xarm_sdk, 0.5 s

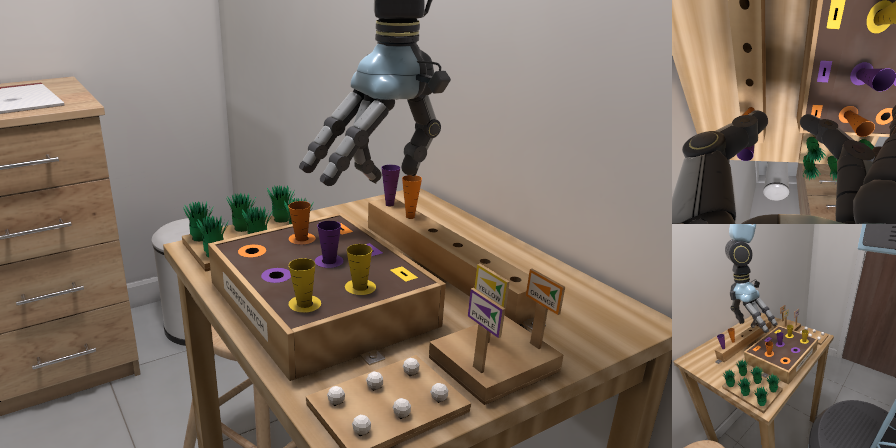R 567 311 165, -1 -1 -100, -98 -22 1, 40, tips 0 -33 176, 30 125 157, 0 31 178, -30 124 157. Camera 217 -503 472, 28 87 -42, 95 -31 0
arm.set_servo_cartesian([566.9, 311.1, 165.0, 179.6, -0.3, -77.6])
arm.set_gripper_position(225)
arm.move_thumb(0.0, -32.6, 176.2)
arm.move_index(30.3, 124.5, 156.6)
arm.move_middle(0.0, 30.9, 177.8)
arm.move_ring(-30.3, 124.4, 156.9)

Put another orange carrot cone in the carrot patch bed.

arm.set_servo_cartesian([622.7, 362.4, 158.7, 179.9, 0.1, -77.6])
arm.move_thumb(0.0, -32.8, 176.1)
arm.move_index(30.3, 124.2, 157.0)
arm.move_middle(0.0, 31.0, 177.8)
arm.move_ring(-30.3, 124.3, 157.0)
